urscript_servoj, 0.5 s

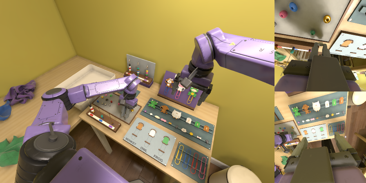R joints 134 1 57 77 113 93 -151, 488 39 286, 0 0 -100, 0 -100 0, 94. L joints 51 61 117 103 37 133 171, 400 301 41, -42 -1 -91, 2 -100 0, 18. Torso joints 770. Base. Camera 118 42 653, 57 36 -74, 53 -85 0
servoj([2.3385, 0.0257, 1.0020, 1.3525, 1.9764, 1.6192, -2.6332]) # right
rq_move(0) # right
servoj([0.8870, 1.0614, 2.0498, 1.7930, 0.6542, 2.3263, 2.9926]) # left
rq_move(206) # left
set_torso([0.770])
set_base([0.000, 0.000, 0.0000])

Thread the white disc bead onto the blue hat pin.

servoj([2.3396, 0.0250, 1.0027, 1.3532, 1.9764, 1.6193, -2.6318]) # right
servoj([1.1007, 1.3473, 2.0284, 1.9627, 0.7153, 2.5554, 2.7778]) # left
rq_move(217) # left
set_base([0.000, 0.000, 0.0002])
